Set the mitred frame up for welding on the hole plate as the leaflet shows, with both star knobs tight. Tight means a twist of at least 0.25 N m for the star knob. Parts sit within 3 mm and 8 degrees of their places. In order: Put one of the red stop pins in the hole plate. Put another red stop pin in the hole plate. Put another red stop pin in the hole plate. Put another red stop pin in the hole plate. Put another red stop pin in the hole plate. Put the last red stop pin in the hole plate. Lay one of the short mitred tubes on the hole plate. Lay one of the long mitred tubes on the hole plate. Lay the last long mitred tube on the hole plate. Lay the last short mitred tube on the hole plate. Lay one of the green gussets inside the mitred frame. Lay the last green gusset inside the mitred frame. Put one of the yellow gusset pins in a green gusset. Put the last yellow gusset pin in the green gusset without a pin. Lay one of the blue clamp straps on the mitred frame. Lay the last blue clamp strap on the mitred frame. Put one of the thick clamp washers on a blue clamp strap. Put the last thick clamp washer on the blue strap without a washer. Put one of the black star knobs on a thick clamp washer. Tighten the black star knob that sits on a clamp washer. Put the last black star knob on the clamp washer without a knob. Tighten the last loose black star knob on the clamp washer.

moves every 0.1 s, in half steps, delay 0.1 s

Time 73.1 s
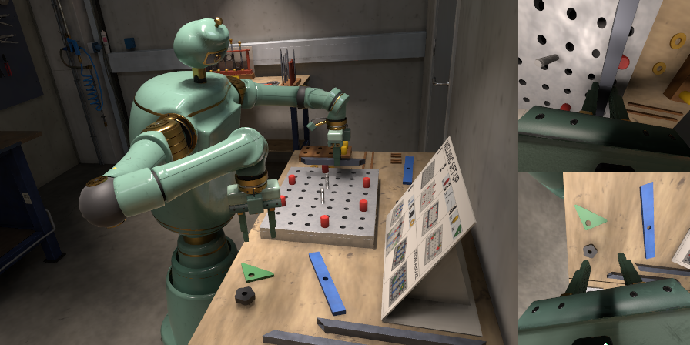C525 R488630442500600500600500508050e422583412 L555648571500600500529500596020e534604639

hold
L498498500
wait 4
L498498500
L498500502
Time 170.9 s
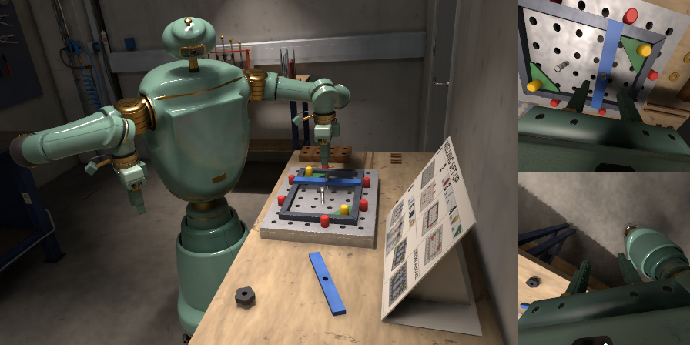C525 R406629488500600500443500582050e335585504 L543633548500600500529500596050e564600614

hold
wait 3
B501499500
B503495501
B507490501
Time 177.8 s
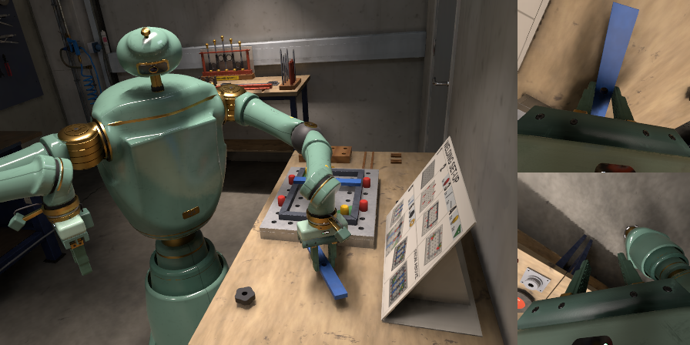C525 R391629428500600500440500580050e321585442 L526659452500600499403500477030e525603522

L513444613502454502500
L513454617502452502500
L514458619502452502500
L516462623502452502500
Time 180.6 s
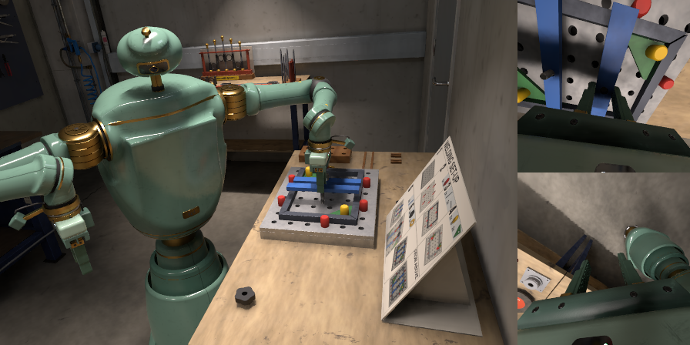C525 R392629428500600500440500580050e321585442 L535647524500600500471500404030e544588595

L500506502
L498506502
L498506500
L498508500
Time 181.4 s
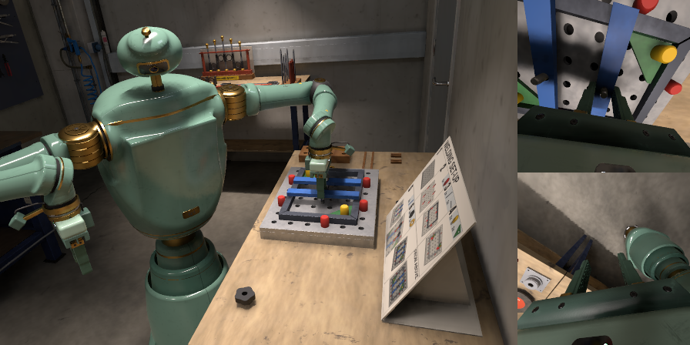C525 R392629428500600500440500580050e321585442 L535651524500600500471500404030e544589595

L498506500
L498504500
hold
hold
hold
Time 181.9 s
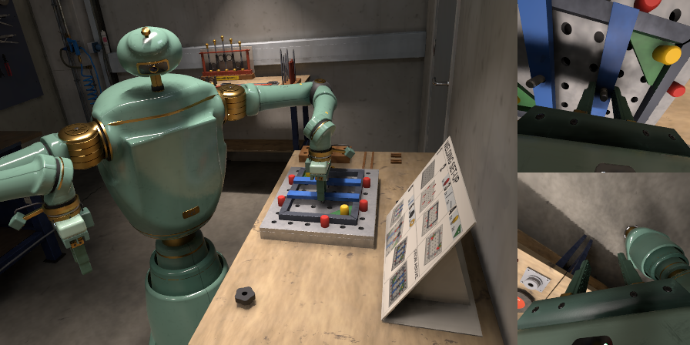C525 R392629428500600500440500580050e321585442 L535653524500600500471500404030e544590595

L500496500
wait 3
L498500500500500500514
L498500500500500500510
hold
hold
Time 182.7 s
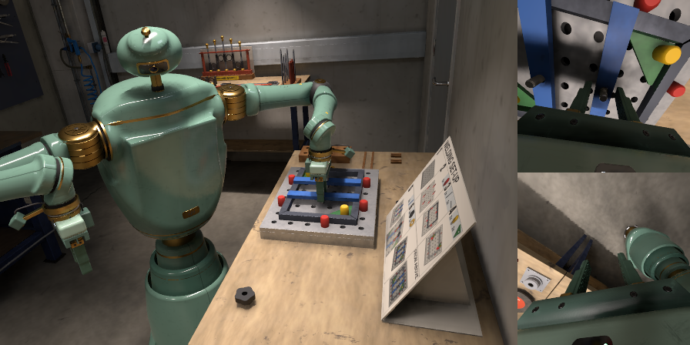C525 R391629428500600500440500580050e321585442 L535653524500600500471500404040e544590595

L500490502
L501466504
L505446519
L515436554
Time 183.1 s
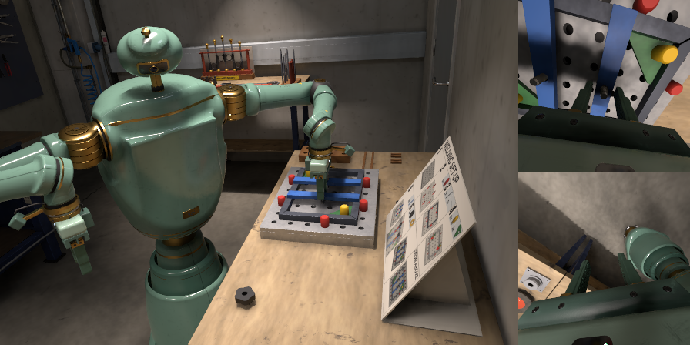C525 R392629428500600500440500580050e321585442 L535650524500600500471500404040e544589595

L525444589500498500512
L529466615
L530488623
L533502626
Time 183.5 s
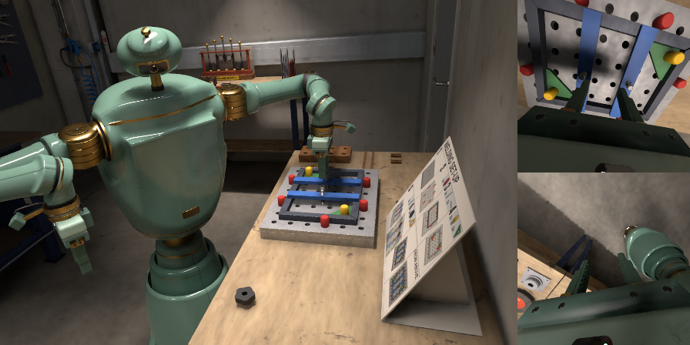C525 R392629429500600500440500580050e321585442 L540639541500600499472499404052e537585613

L535508628e414494595
L533510628e410500584
L533514626e414502569
L533518626e418508556
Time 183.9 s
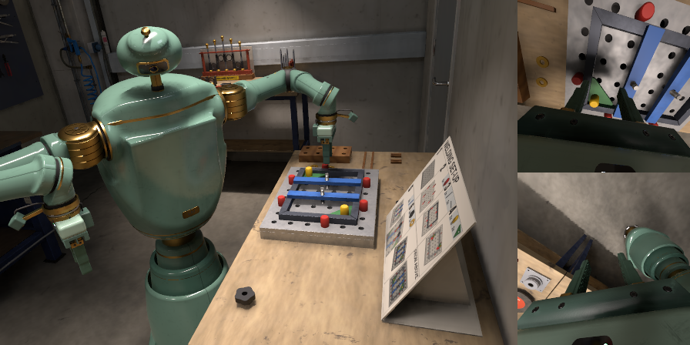C525 R391629429500600500440500580050e321585442 L548640571500600499472499404052e514583638

L535524624500498500500e424514545
L532534622e435520533
L528542609e449526523
L520550574
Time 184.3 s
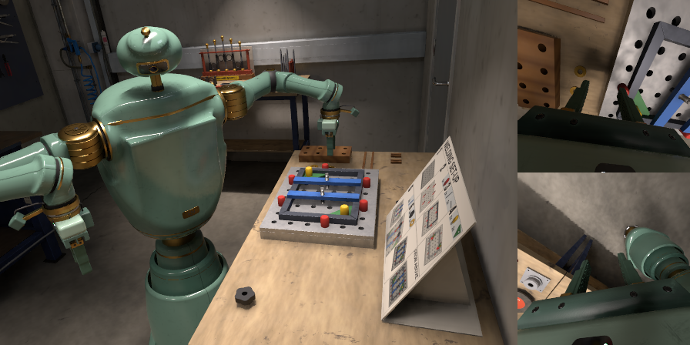C525 R391629429500600500440500580050e321585442 L555647597499600499473499404052e500588646

L511550545
L505536519
L501520506
hold
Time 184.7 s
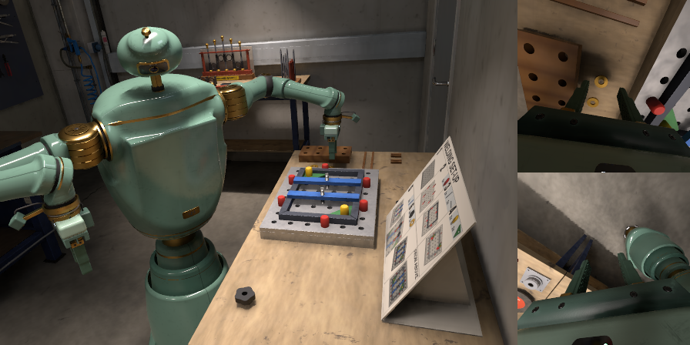C525 R392629429500600500440500580050e321585442 L557656605500600499473499404052e498590646

hold
hold
L500500500
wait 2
L493504505
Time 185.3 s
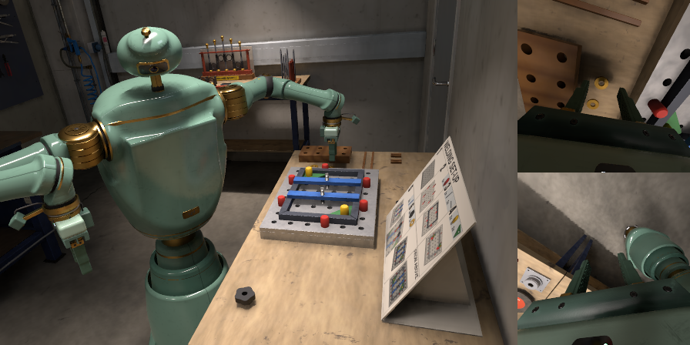C525 R391629429500600500440500580050e321585442 L557656605500600500473500404052e498590646

L485514509e485514505
L487540506e490522502
L492560503e498524498
L498552500e503522495
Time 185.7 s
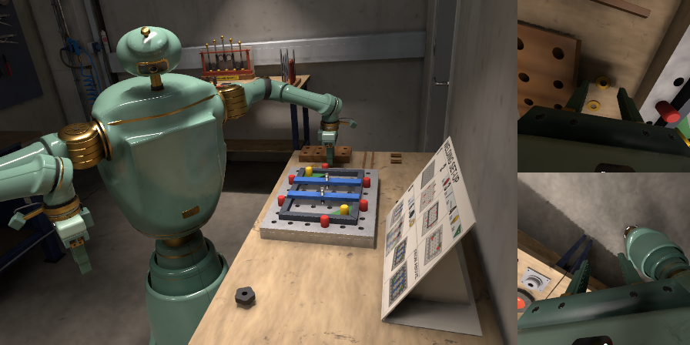C525 R391629429500600500440500580050e321585442 L555662607500600500473500404052e496593647

L500530500
L500512500
hold
hold
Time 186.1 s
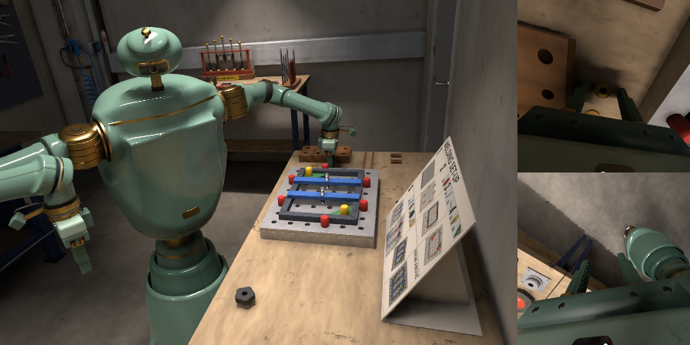C525 R391629429500600500440500580050e321585442 L555668607500600500473500404052e497596646

L498500500500500500470
hold
hold
hold
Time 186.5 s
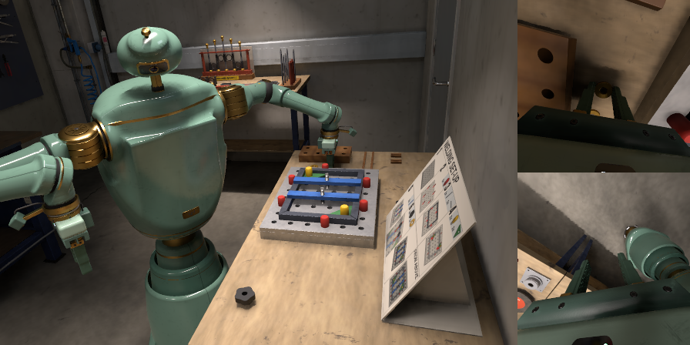C525 R391629429500600500440500580050e321585442 L555668607500600500473500404030e497596646

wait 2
L500476498
L499450492
L493428471e506472501
L489416443e521470494
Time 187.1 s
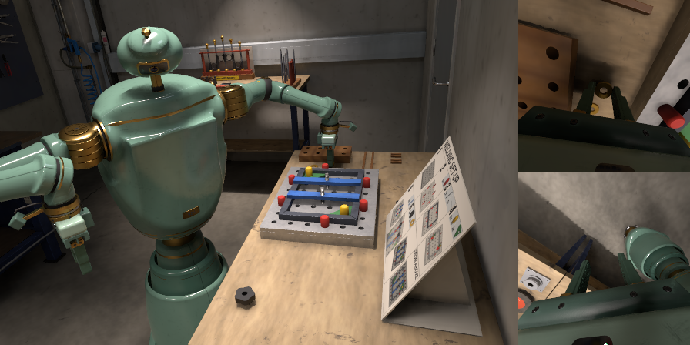C525 R391629429500600500440500580050e321585442 L554659604500600499473500404030e497592646

L485418419e540464485
L480430404e551466479
L476442394e565472467
L475450389e574478457
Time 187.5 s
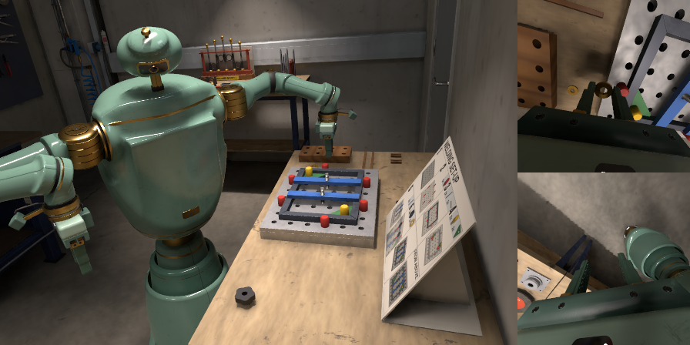C525 R392629428500600500440500580050e321585442 L550643584500600500473500404030e507585642

L475458385500500500500e582486446
L475466385e583494438
L477478384
L476494390
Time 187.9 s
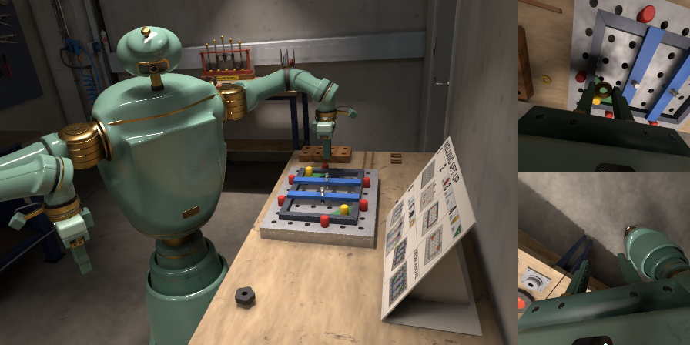C525 R391629429500600500440500580050e321585442 L545636559500600501473501404030e525583628

L483518422
L491536455
L497534484
L500524498
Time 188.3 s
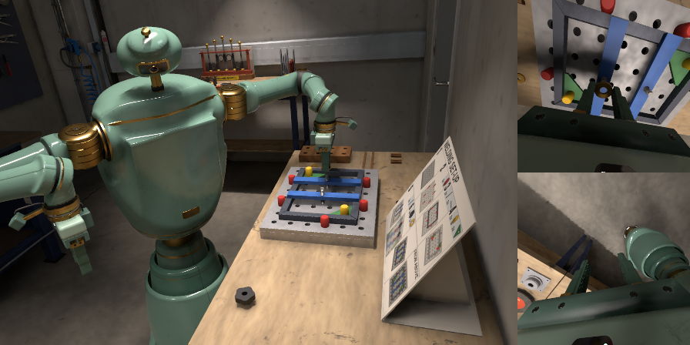C525 R392629428500600500440500580050e321585442 L542642548500600500473500404030e533584619

hold
hold
hold
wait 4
L500502502
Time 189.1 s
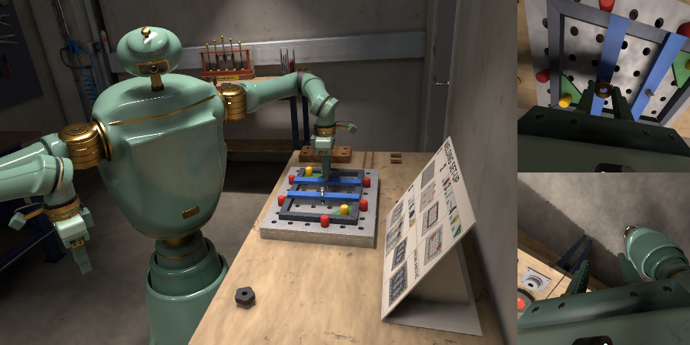C525 R391629428500600500440500580050e321585442 L542643548500600500473500404030e533584619

L502506502
L504508501
L502510502
L500510502
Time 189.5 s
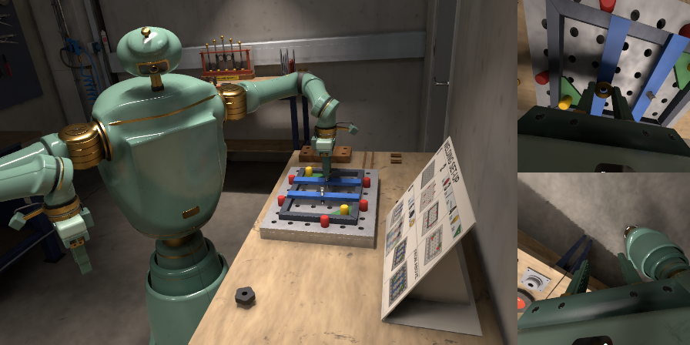C525 R392629428500600500440500580050e321585442 L543645548500600500473500404030e533584619

L500510500
L500510500
L500510500
L500510502
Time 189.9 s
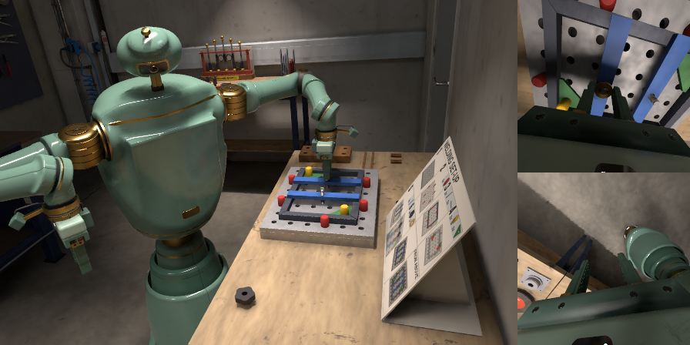C525 R392629428500600500440500580050e321585442 L543647548500600500473500404030e533584619

L498510500
L498510500
L500510500
L500508500
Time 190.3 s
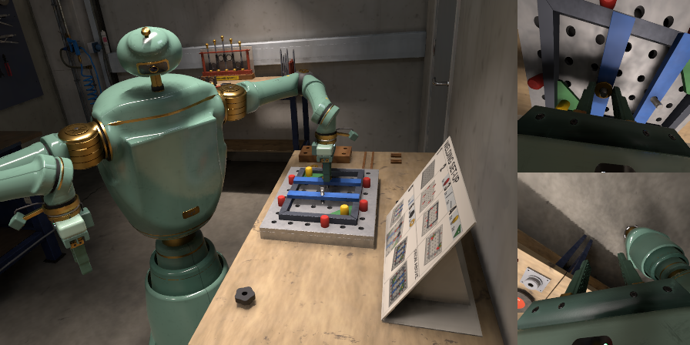C525 R391629428500600500440500580050e321585442 L543650548500600500473500404030e533585619

hold
hold
L500502502500500500515
L500502502500500500512
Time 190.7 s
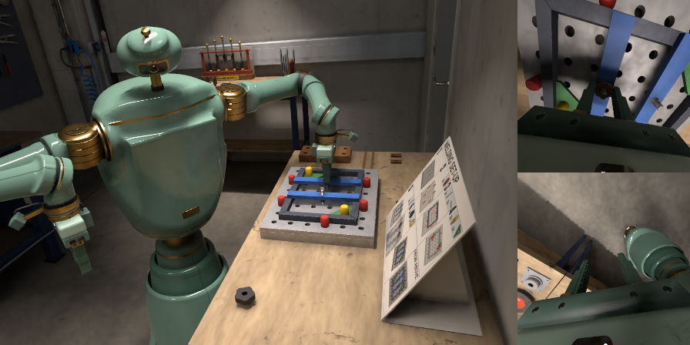C525 R391629428500600500440500580050e321585442 L543650548500600500473500404030e533585619

hold
hold
L498496500
L498474502500502500500
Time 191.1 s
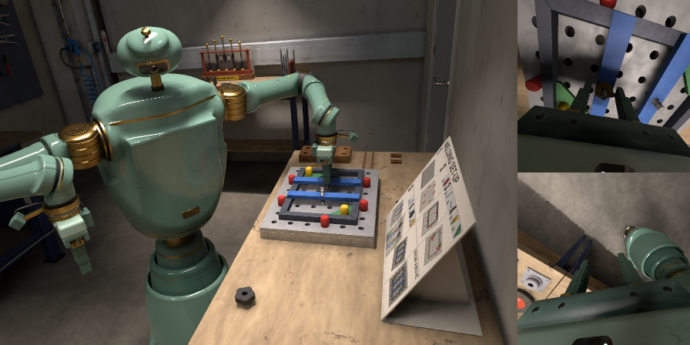C525 R391629428500600500440500580050e321585442 L543651548500600500473500404042e533585619

L500448510500506500500
L498448547500522500500
L495464592500544500510e432492576
L494488623500558502500e404498593
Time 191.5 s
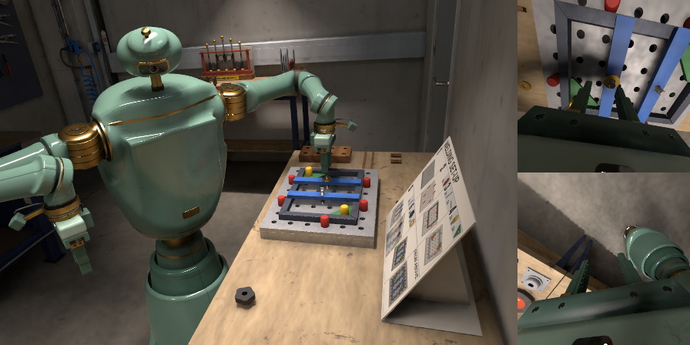C525 R392629428500600500440500580050e321585442 L543641558501600500457500410052e525583628

L494508635500564502500e387506590
L493518639502566500500e376516581
L492520637502566500500e375528565
L492522637500566500500e378540547
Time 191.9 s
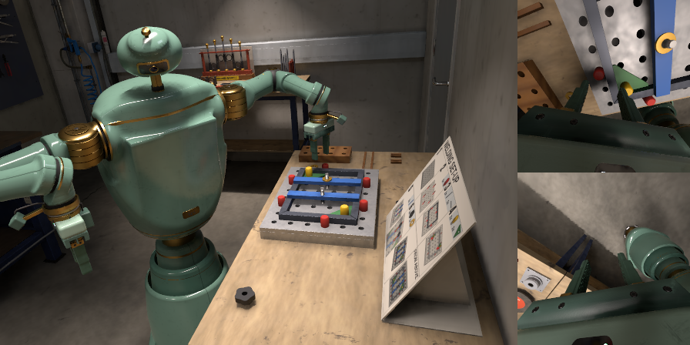C525 R391629428500600500440500580050e321585442 L542644587501600500420500440052e499586646

L494526633500564502500e389548530
L495538604502550500500e419550513
L497550569502534500500e450550502
L498544535502518500500
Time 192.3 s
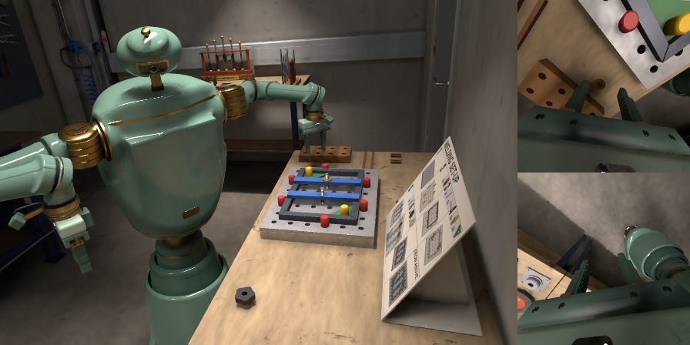C525 R391629429500600500440500580050e321585442 L540650608500600499404500471052e483594650

L498530512
L498514502
hold
hold
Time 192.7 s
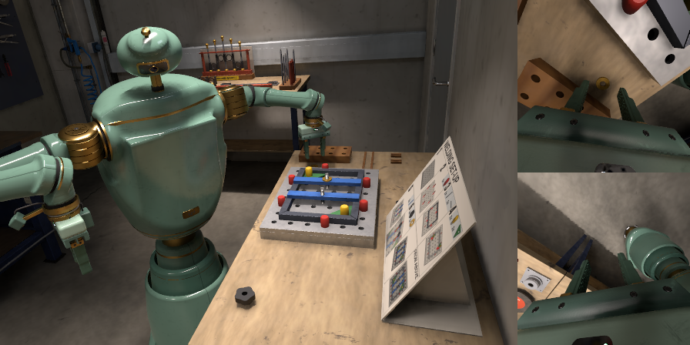C525 R391629429500600500440500580050e321585442 L540656610500600500403500476052e479600650

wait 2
L498506511
L495516519
L494540515e488514498
L497562507e502506498
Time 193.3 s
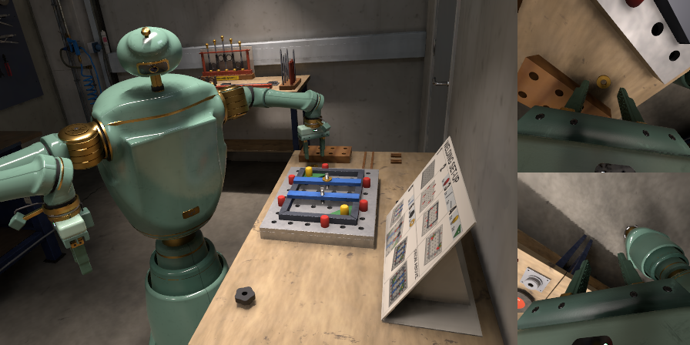C525 R391629428500600500440500580050e321585442 L540657613500600500403500476052e478601650

L498554502e506498499
L498532502e504492501
Le502498500
L500502500
